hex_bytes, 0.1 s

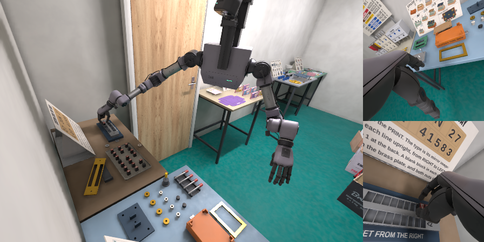R -533 722 1130, -2 100 -1, -93 -2 -37, 9, tips 15 30 124, 22 63 126, 5 44 65, -12 42 57, -28 40 53. L 484 596 587, 0 100 0, 38 0 92, 96, tips 15 12 123, 26 -105 124, 5 -106 125, -16 -106 122, -40 -102 103. Base. Camera 795, 4 51 86, 100 -8 0

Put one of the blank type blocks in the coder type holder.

9087857ED80C7FD7F4E818008008008008008008008048128017FA811800800800800800800800800800000800800800800800800800800800800800800800800800800800800
